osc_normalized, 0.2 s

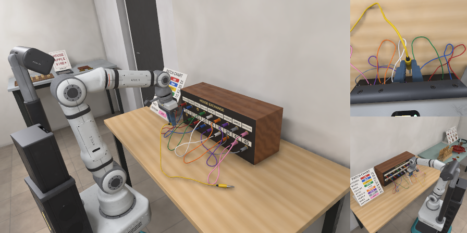R 402 -57 178, 14 -4 -99, 25 97 0, 12. Base. Camera -279 -789 682, 63 65 -43, 68 -72 -11

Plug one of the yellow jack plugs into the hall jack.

[0.260, 0.131, 0.026, -0.050, -0.149, 0.004, 1.00, 0.000, 0.000, 0.000]
